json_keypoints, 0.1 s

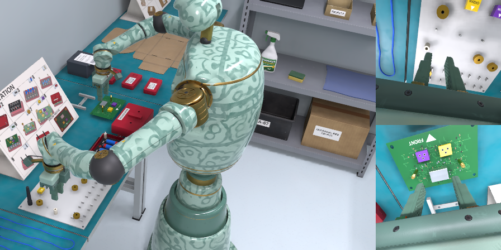R 499 -259 65, 1 0 -100, 13 99 0, 48. L 451 354 75, 0 0 -100, -12 -99 0, 24. Base. Camera -62 1337 1226, 8 -79 -61, -98 -18 10
{"right": {"points": [498.3, -259.1, 184.7, 495.2, -292.9, 64.7, 503.7, -225.5, 64.7]}, "left": {"points": [450.6, 353.4, 194.9, 448.4, 332.0, 74.8, 453.8, 375.3, 74.9]}, "base": [0.0, 0.0, 0.000]}

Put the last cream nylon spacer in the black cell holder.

{"right": {"points": [498.5, -259.3, 184.4, 495.4, -293.2, 64.4, 503.9, -225.7, 64.4]}, "left": {"points": [452.4, 376.0, 182.7, 450.3, 354.7, 62.5, 455.7, 398.6, 62.8]}, "base": [0.1, -0.2, 0.000]}
